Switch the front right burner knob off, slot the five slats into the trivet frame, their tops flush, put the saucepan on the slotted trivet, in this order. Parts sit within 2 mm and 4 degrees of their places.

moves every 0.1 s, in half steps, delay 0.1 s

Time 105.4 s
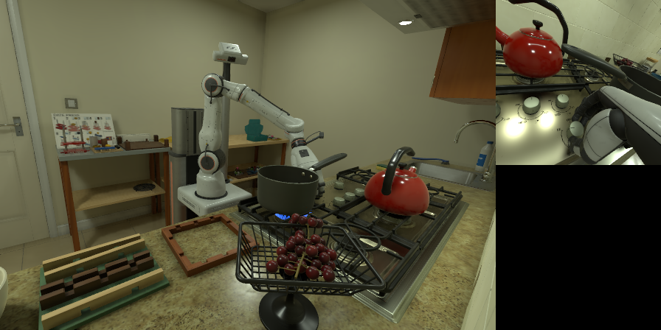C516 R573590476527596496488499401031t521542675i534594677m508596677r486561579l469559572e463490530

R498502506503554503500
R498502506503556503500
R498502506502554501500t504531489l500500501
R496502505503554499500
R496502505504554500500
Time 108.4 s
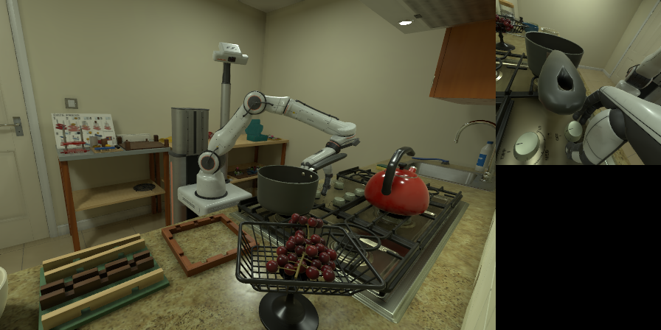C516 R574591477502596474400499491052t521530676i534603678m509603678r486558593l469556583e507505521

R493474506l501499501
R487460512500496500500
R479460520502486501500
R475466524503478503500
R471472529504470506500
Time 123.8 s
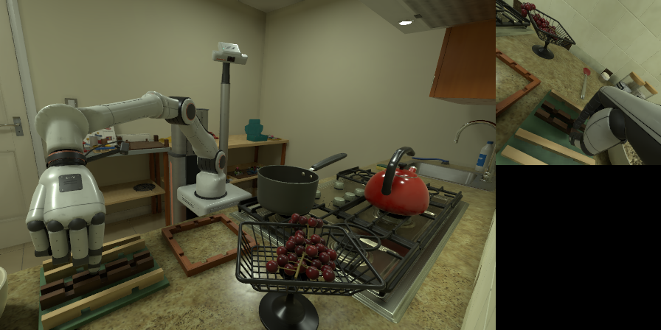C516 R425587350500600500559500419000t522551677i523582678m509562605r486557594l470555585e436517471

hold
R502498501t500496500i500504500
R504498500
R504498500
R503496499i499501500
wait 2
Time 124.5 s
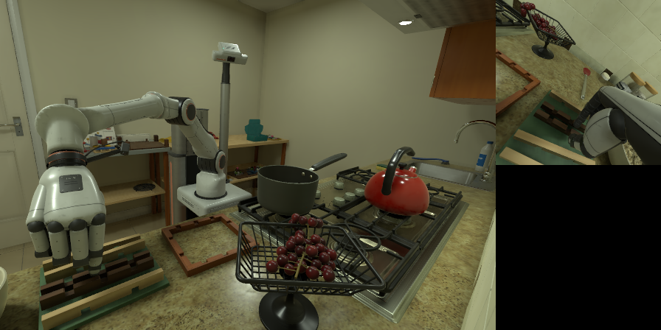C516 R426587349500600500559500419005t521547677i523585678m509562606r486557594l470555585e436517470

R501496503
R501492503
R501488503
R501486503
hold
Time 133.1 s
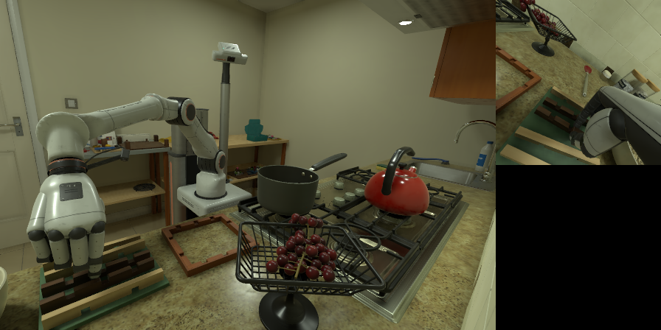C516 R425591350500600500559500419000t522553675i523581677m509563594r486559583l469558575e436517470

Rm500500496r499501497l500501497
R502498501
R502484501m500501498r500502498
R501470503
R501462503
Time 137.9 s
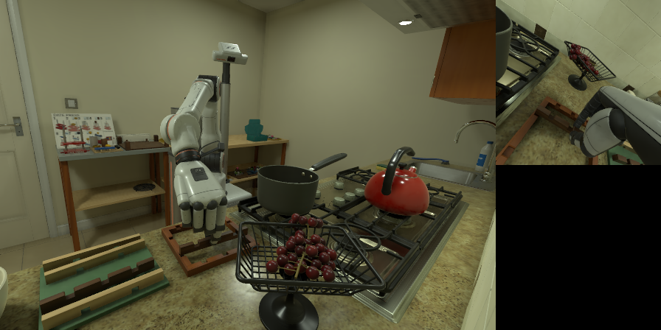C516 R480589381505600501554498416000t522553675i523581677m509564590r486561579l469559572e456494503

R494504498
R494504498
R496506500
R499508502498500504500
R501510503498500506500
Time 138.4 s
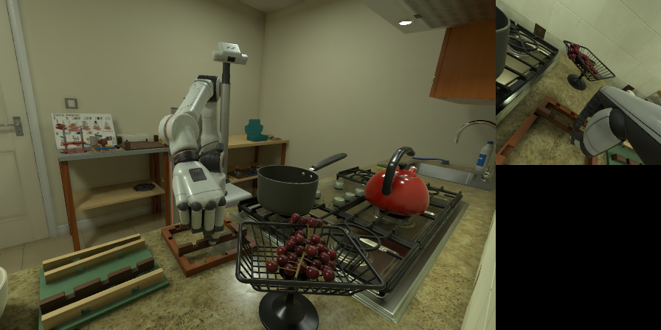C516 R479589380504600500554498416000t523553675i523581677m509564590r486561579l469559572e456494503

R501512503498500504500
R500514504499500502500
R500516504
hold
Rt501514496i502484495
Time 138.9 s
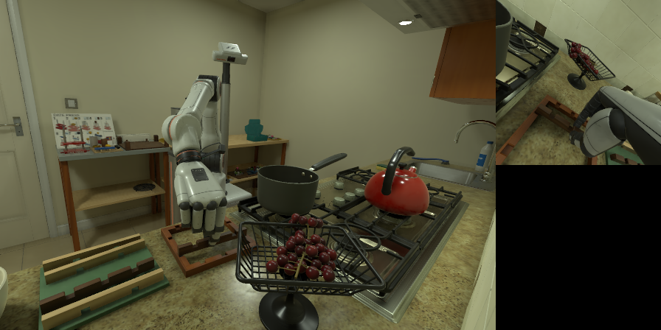C516 R479590381503600499553498416000t523554675i523581677m509564590r486561579l469559572e457494504

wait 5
R501500503
R501490503
R501490503
R499492502
hold
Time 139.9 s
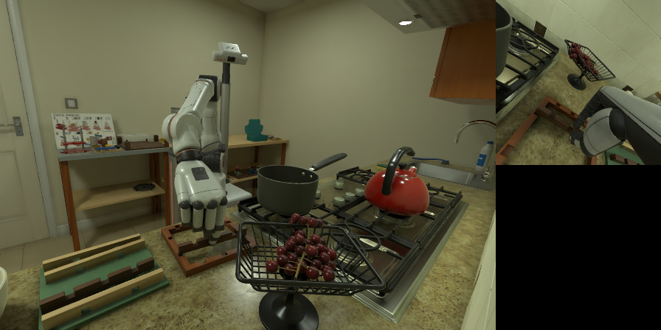C516 R480589381502600499554498416000t522553676i523581677m509564589r486561579l469559572e457494504

hold
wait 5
R499496502501498498500
R502494501502498494500
R500494500503498493500
R499496502502498494500
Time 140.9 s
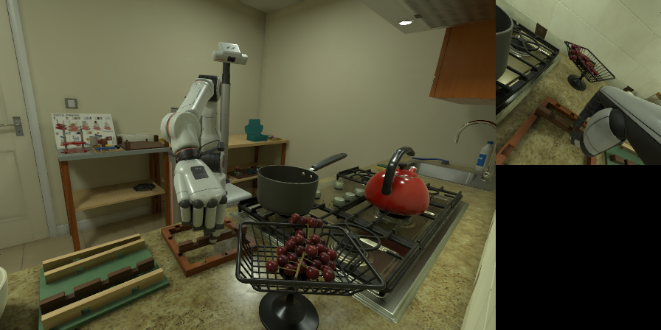C516 R480588381505600500554498416000t522553676i523581677m509564589r486561579l469559572e456494503

R499500502502498496500
R499504502
R499506502
R501506503
R501508503
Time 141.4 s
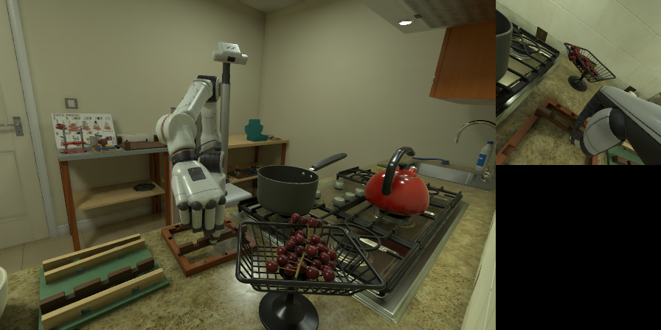C516 R480589381507600502555497417000t522553676i523581677m509564589r486561579l469559572e456494502

R501508503
R497504501
R496500498
R494498498
hold
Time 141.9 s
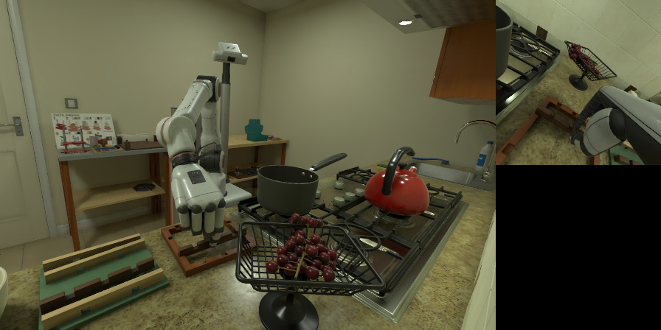C516 R480590380507600502555497417000t522553676i523581677m509564589r486561579l469559572e456495501

R497500501497500501500
R499502502497500503500
R501504503496500505500
R503504503496500505500
R501502503
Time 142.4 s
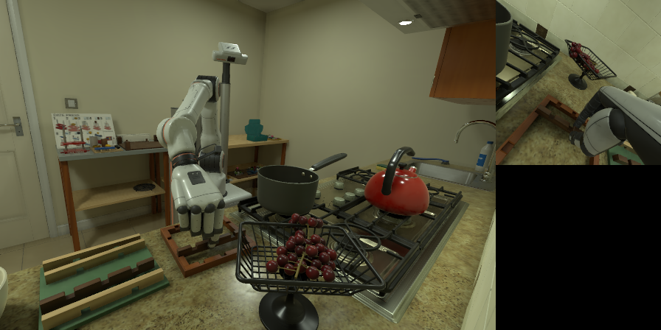C516 R479591380505600500555497417000t522553676i523581677m509564589r486561579l469559572e456494502

R499502502
hold
R499502502
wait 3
Ri503484493
hold
hold
R499502502
hold
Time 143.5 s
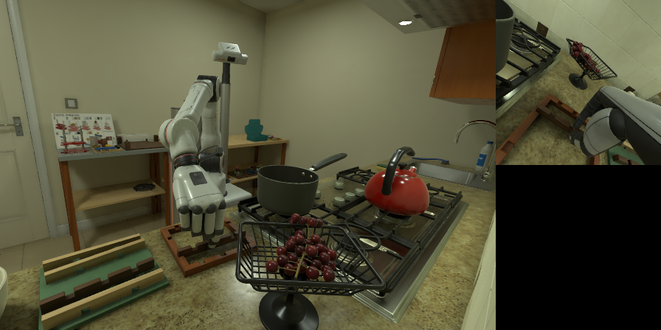C516 R479592380504600499555497417000t523553676i523581677m509564589r486561579l469559572e456494502

Rt501511497i502488496
R499500502t500504499i500496499
R499498502t500499500i500501500
Rt500499500i500501500
R500496500t500499500
R500480500
R498460499t500501500i500499500
R486442492i500498499
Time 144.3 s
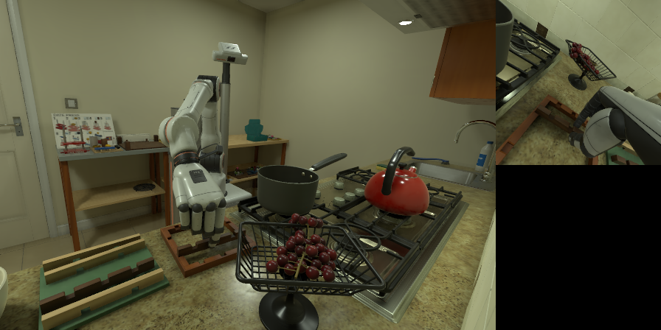C516 R479587380504600499555497417001t522550676i523582677m509564589r486561579l469559572e456494504

R470440479502498501500t500502499
R448460459502496501500
R430488443501496503500
R420502437t500503500
R422502438499496502500
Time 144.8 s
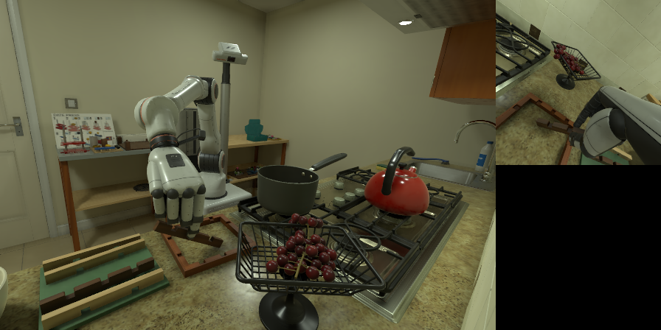C516 R464579368503600500558498418001t522551676i523582676m509564589r486561579l469559572e452498493

R420500437499496502500r501500500l499500500
R422500438499498502500t501503499
R420500437499498502500i500498500
R423500440499496502500r499500500l501500500
R426504442498496504500
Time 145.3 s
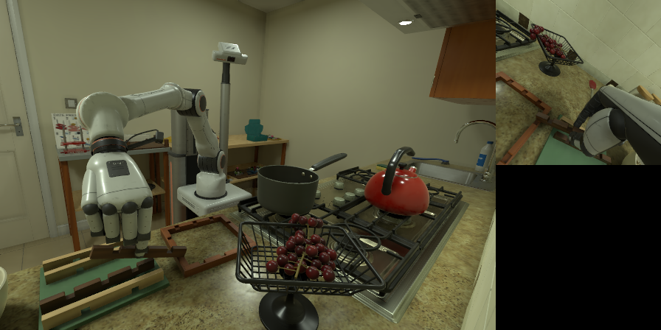C516 R442580350501600501561500421000t523552676i523583677m509564589r487561579l468559572e442513473

R436508450t500502499i500497499
R457514467499498502500
R478516485i501496499
R493510495497500501500i501496499
hold
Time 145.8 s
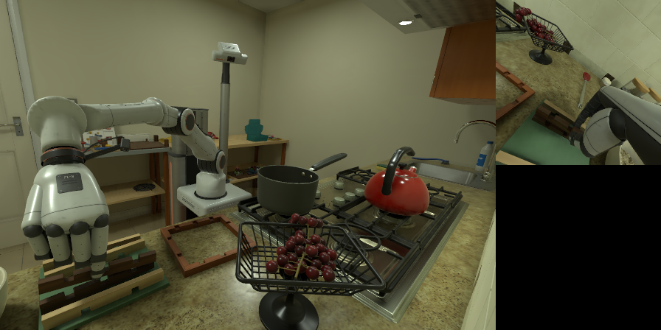C516 R432584342500600501562501422000t523552676i523582677m509564589r486561579l468559572e436525463

R501496503
Rt500503499i500497498
hold
Ri500497498
Rt499500500i499504501m500498516r500496514l502496512
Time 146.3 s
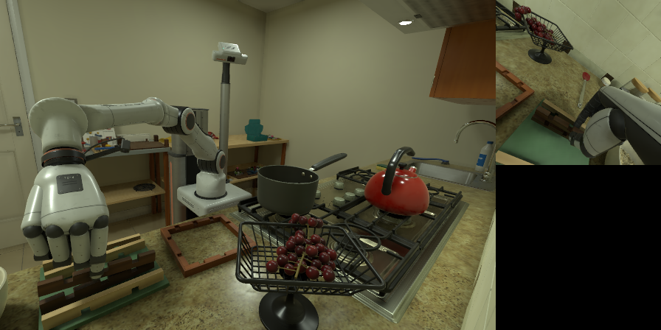C516 R432583342500600500562500421000t523551676i523581676m509564589r486561579l468559572e437525463

Rt499502500i499501501m500498515r500497513l502496511
Rt500506498i501495499m500500507r500499506l501499505
Rt501510497i502490497m500500495r500500496l501501497
Rt499494501i499503501m499500503r500500503l500500502
Rt499492502i499505502m499500503r500500503l500500502
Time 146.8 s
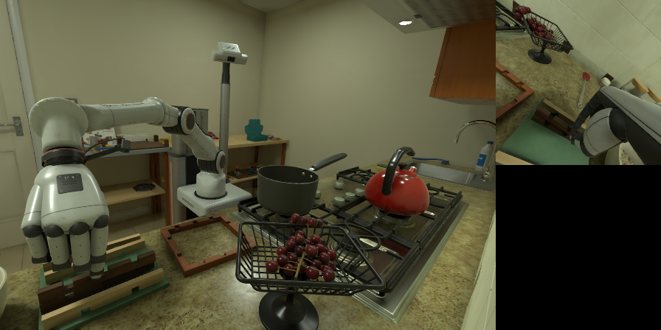C516 R432583342500600500562500421000t522554675i523581676m509562599r486557588l470556580e437525463

Rt499488502i498509502r500500503l500500503
Rt500494501i499504501m500500502r500500502l500500502
Rt500499500
hold
hold
R498498504i500499500l501500500
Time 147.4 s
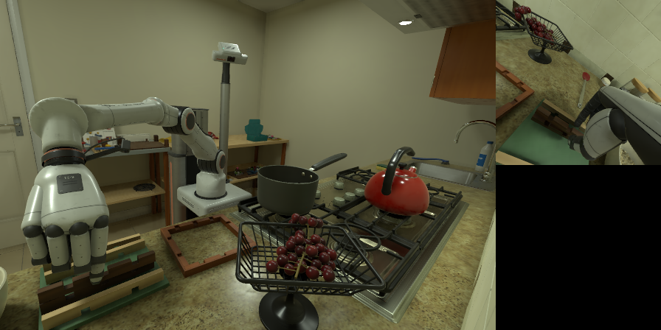C516 R432583342500600500562500421008t521545677i522588679m509562605r486557594l469556585e437525463

R498500506
hold
hold
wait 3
R502496501500504500500
R503498499500508500500
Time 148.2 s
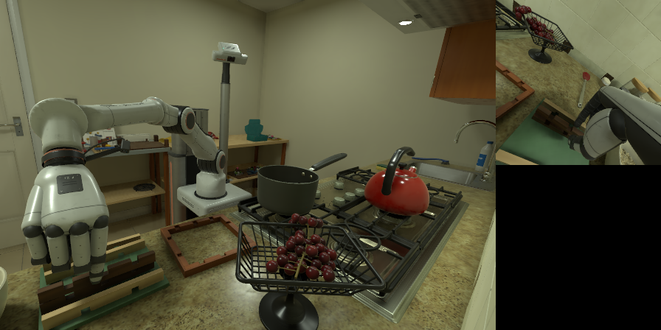C516 R431584342500600500561500421008t521545677i522587679m509562605r486557594l470556585e437524463

R503506499
R502514501
R501510503
R501500503497502501500
hold
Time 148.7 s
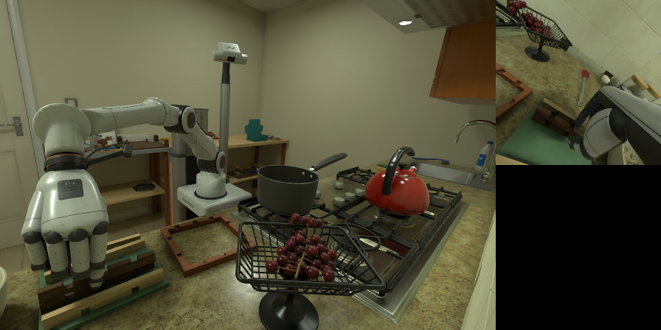C516 R432586341500600500559500419008t521545677i522587679m509562605r486557594l470556585e437524464

R500496504500500500500
hold
R499498502t500505500i501493500
hold
R501498503t500505500i501493500
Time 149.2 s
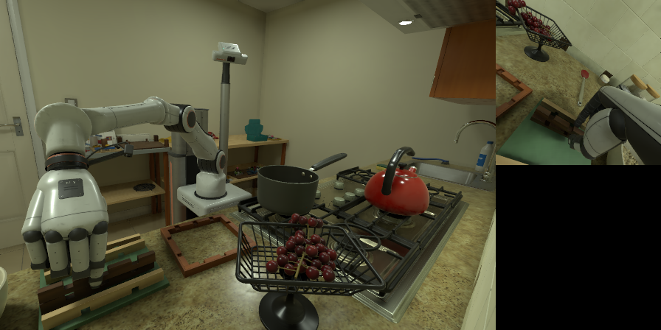C516 R432586341500600500559500419002t521549677i523582679m509562605r486557594l470556585e437523464

Rt500505500i501493500
Rt500503499i500495498
Rt501510497i502488496m500500497r500500497l500500497
Rt502517494i503482493m500499495r500500496
Rt502520493i503481492r500500496l501500496
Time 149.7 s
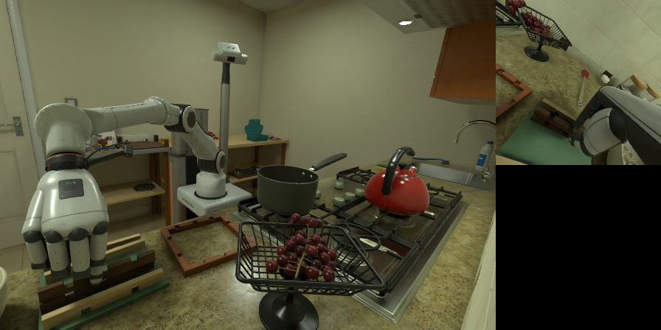C516 R432586341500600500559500419000t521551676i523579679m509561602r486557591l470556582e437523464

Rt502521493i503479492m500500495r500500496l501501496
Rm500500495r500500496
Rr500501496l501501497
Rm500500496r500501496l500501497
Rm500500496r500501496l500501497
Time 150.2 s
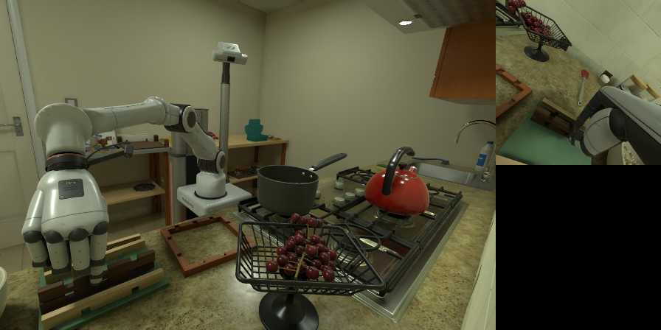C516 R432586341500600500559500419000t521551676i523578678m509561596r486558586l470557578e437523464

R501486503m500500496r499501496l500501497
R501470503m500501496r499501496l500501497
R513456512
R530454527500502500500m500501497r500502498l500501498
R553464545m500502498
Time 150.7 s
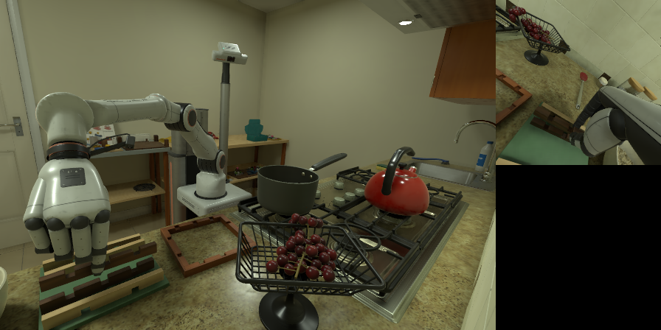C516 R435578344500600500558500419000t521551676i523578678m509563590r486559580l469559573e439519467

R569486558500502500500
R579502565500504500500
R579506567500504500500
R579506567503504499500
R579506567503504499500
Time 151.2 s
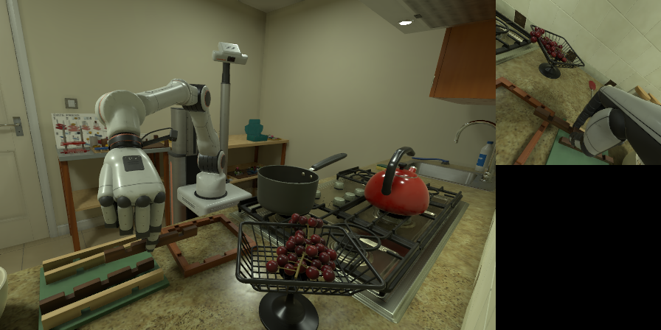C516 R455578361500600500555500416000t521551676i523578678m509564589r486560580l469559572e449502486

R579506567
R579504567500502500500
R578510564
R570518557503502499500
R550528542503504499500
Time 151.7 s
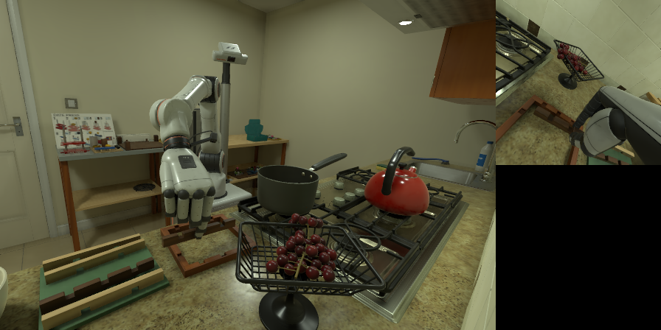C516 R474581376500600500553500415000t521551676i523578678m509564589r486560580l469559572e455495501

R524532521
R506524507
R499510502
hold
hold
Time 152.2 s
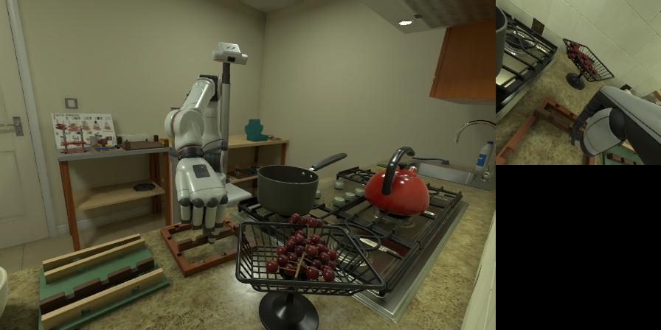C516 R479587380500600501552500414000t521551676i523578678m509564589r486560580l469559572e457494504

hold
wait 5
R499500502502500496500
R500502500502502494500
R500502500502502494500
R500502500502502494500
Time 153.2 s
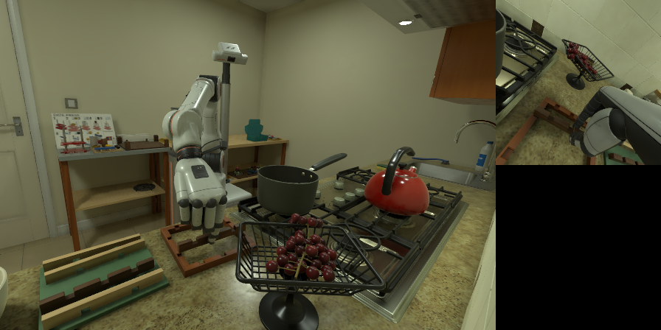C516 R479588380503600502551500414000t521551676i523578678m509564589r486560580l469559572e457494503

R500504500
R499504502
R499506502
R499506502t504520493r499501499
R501508503
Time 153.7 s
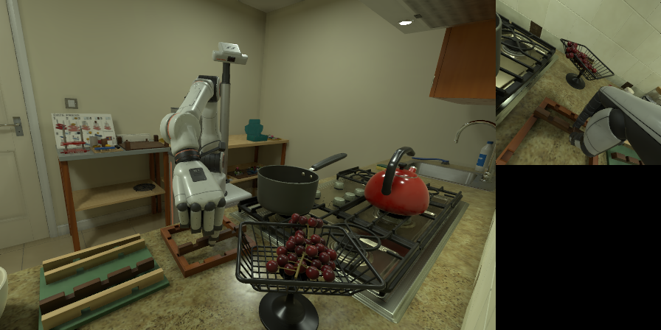C516 R480589380505600503551500414000t521551676i523578678m509564589r486560580l469559572e457494502

R501506503
R497504501
R496500500
R496498498
R496498498
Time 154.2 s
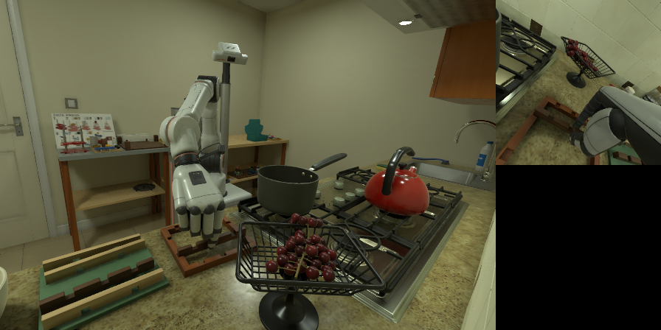C516 R479591380505600503551500414000t521551676i523578678m509564589r485561579l469560572e456494501

R496500500499500502500
R499502502497500503500
R501502503496500505500
R503504503
R501504503498500504500
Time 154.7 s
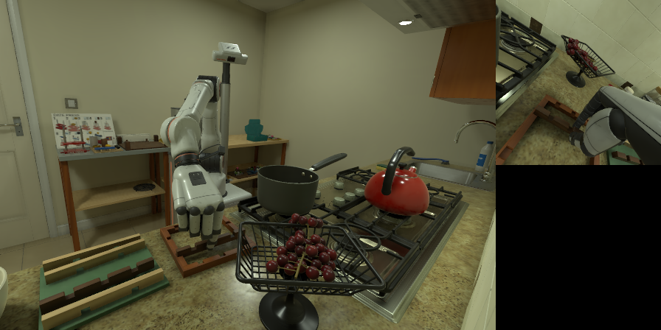C516 R479592379502600501551500414000t522551676i523578678m509564589r485561579l469560572e457494502

R501504503
hold
R499502502
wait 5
R499500502t501510497i502490496
R499498502t499500500i500499500
Rt500499500i500501500
R499496502t500499500i500501500
R499482502t501498500i500502500
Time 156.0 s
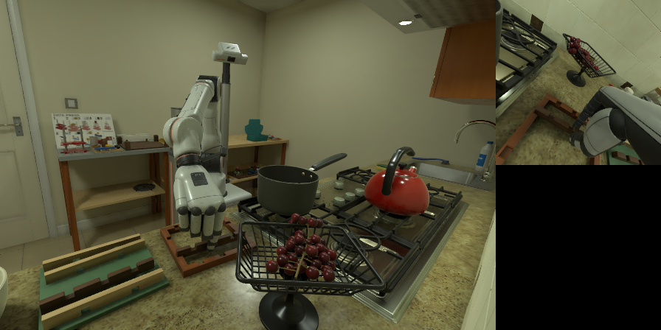C516 R479592380501600500551500414001t521549677i523580679m509564589r485561579l469560572e457494502

R498462499t501501500i500499500
R487442490t500497500i499504500
R472438480500498500500i499506500m500500503r500499502l500499502
R447458461500494500500t500498500i499505500m500498506r500498506l501498505
R428486445500492500500t500501500i500503500m500498511r500498505l502496506
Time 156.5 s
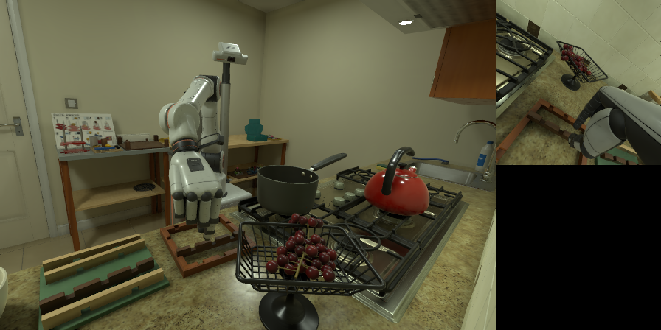C516 R476581377501600500551499414006t521547677i522583679m509564590r485560580l469559572e456494503

R420502437500492500500t500501500m500499506r500498509l501498507
R419502439500494500500m500500503
R420500442500494500500m500500503r500499506l500500504
R419498439499492502500r500500503
R419500439499492502500m500500503r500500503l501500502
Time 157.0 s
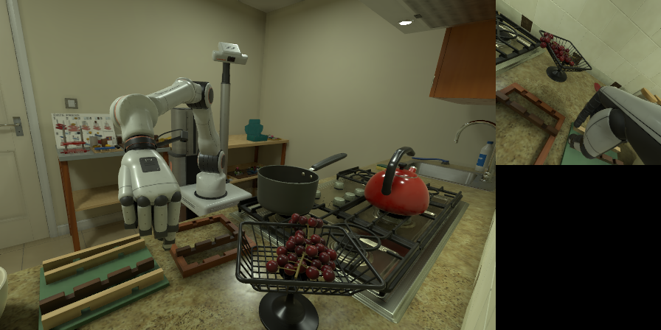C516 R455579361501600501557500418006t521547677i522586679m509562599r486557591l469556581e449503485

R424500443497494501500m500500503l501500502
R425504446497494501500
R437506453497494501500m499500503
R457514467
R476518484m500500501
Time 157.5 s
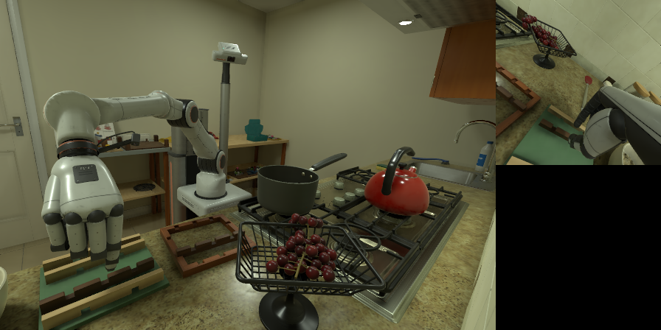C516 R433581344500600500563500422006t521547677i522586679m509562605r486557594l470556584e437523464

R493512495
hold
R501496503500500500500
hold
hold
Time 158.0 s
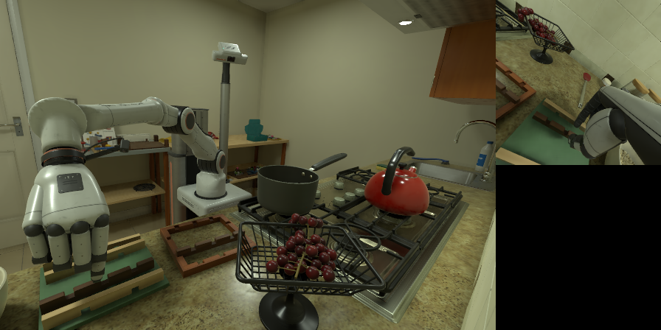C516 R431583342500600500563500422006t521547677i522586679m509562605r486557594l470556584e436525463

hold
hold
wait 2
R502508501
R500520500
R499524502
